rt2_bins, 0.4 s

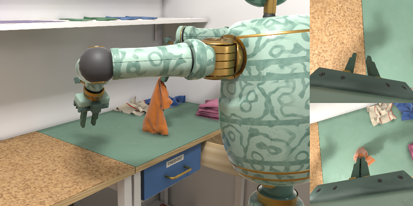R 557 5 1036, 51 9 -86, 18 -98 0, 2. L 530 383 924, 42 -4 -91, -8 -100 1, 30. Base. Camera -603 995 1312, 75 -61 -24, -63 -78 0

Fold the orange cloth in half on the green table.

0 121 153 95 127 131 128 245 128 128 128 128 128 128 185 128 128 128
